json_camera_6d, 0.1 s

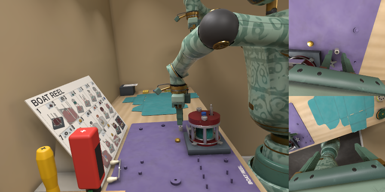R 274 -306 1070, 10 97 24, 19 -25 95, 110. L 149 101 796, 9 97 24, 26 -26 93, 30. Base. Camera 358, -10 -97 -24
{"right": {"position": [0.274, -0.306, 1.070], "rotation": [-0.976, 0.046, 0.212, 0.194, -0.254, 0.948], "gripper": 0.110}, "left": {"position": [0.149, 0.101, 0.796], "rotation": [-0.962, 0.024, 0.274, 0.258, -0.257, 0.931], "gripper": 0.030}, "base": [0.000, 0.000, 0.000]}

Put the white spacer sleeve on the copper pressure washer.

{"right": {"position": [0.274, -0.306, 1.070], "rotation": [-0.976, 0.046, 0.212, 0.194, -0.254, 0.948], "gripper": 0.110}, "left": {"position": [0.151, 0.120, 0.800], "rotation": [-0.961, 0.025, 0.274, 0.259, -0.257, 0.931], "gripper": 0.030}, "base": [0.000, 0.000, 0.000]}
